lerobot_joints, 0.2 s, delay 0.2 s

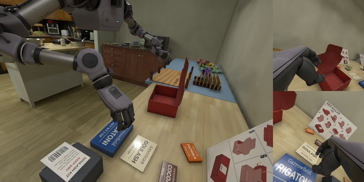R joints -36 54 127 15 -51 47, 357 -414 947, 0 0 -100, 99 -11 0, 31, tips 15 23 124, 22 69 125, 5 70 125, -13 70 122, -33 71 109. L joints -27 69 120 145 -21 -33, 383 252 1047, 6 -86 -50, -96 9 -26, 33, tips 15 -23 124, 23 -71 125, 5 -71 125, -13 -71 122, -33 -72 109. Torso joints 554. Base. Camera 514 -731 1241, -29 85 -44, 93 35 7
{"right_j1.pos": -35.7, "right_j2.pos": 53.6, "right_j3.pos": 126.6, "right_j4.pos": 15.1, "right_j5.pos": -51.4, "right_j6.pos": 47.1, "right_grip.pos": 32, "right_thumb_x.pos": 15.0, "right_thumb_y.pos": 23.4, "right_thumb_z.pos": 124.3, "right_index_x.pos": 22.5, "right_index_y.pos": 69.4, "right_index_z.pos": 125.0, "right_middle_x.pos": 5.0, "right_middle_y.pos": 69.6, "right_middle_z.pos": 125.3, "right_ring_x.pos": -12.8, "right_ring_y.pos": 70.2, "right_ring_z.pos": 121.7, "right_little_x.pos": -33.0, "right_little_y.pos": 70.6, "right_little_z.pos": 109.2, "left_j1.pos": -27.1, "left_j2.pos": 69.2, "left_j3.pos": 120.0, "left_j4.pos": 145.0, "left_j5.pos": -20.6, "left_j6.pos": -32.9, "left_grip.pos": 35, "left_thumb_x.pos": 14.6, "left_thumb_y.pos": -22.8, "left_thumb_z.pos": 124.3, "left_index_x.pos": 22.7, "left_index_y.pos": -71.2, "left_index_z.pos": 124.9, "left_middle_x.pos": 5.0, "left_middle_y.pos": -70.8, "left_middle_z.pos": 125.1, "left_ring_x.pos": -12.9, "left_ring_y.pos": -71.2, "left_ring_z.pos": 121.9, "left_little_x.pos": -33.2, "left_little_y.pos": -71.7, "left_little_z.pos": 109.4, "t1.pos": 553.8, "forward.pos": 0.0, "left.pos": 0.0, "turn_left.pos": 0.0}

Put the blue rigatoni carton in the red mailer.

{"right_j1.pos": -34.6, "right_j2.pos": 52.5, "right_j3.pos": 126.5, "right_j4.pos": 15.4, "right_j5.pos": -52.0, "right_j6.pos": 45.8, "right_grip.pos": 32, "right_thumb_x.pos": 14.9, "right_thumb_y.pos": 23.5, "right_thumb_z.pos": 124.3, "right_index_x.pos": 22.6, "right_index_y.pos": 69.4, "right_index_z.pos": 125.0, "right_middle_x.pos": 5.0, "right_middle_y.pos": 69.0, "right_middle_z.pos": 125.4, "right_ring_x.pos": -12.9, "right_ring_y.pos": 69.8, "right_ring_z.pos": 121.6, "right_little_x.pos": -32.9, "right_little_y.pos": 70.8, "right_little_z.pos": 109.2, "left_j1.pos": -26.6, "left_j2.pos": 68.7, "left_j3.pos": 120.0, "left_j4.pos": 143.5, "left_j5.pos": -20.8, "left_j6.pos": -31.6, "left_grip.pos": 35, "left_thumb_x.pos": 14.7, "left_thumb_y.pos": -22.7, "left_thumb_z.pos": 124.3, "left_index_x.pos": 23.1, "left_index_y.pos": -70.7, "left_index_z.pos": 124.9, "left_middle_x.pos": 5.0, "left_middle_y.pos": -70.9, "left_middle_z.pos": 125.1, "left_ring_x.pos": -12.8, "left_ring_y.pos": -71.3, "left_ring_z.pos": 121.9, "left_little_x.pos": -32.9, "left_little_y.pos": -71.2, "left_little_z.pos": 109.4, "t1.pos": 553.8, "forward.pos": -63.7, "left.pos": -18.9, "turn_left.pos": 2.6}
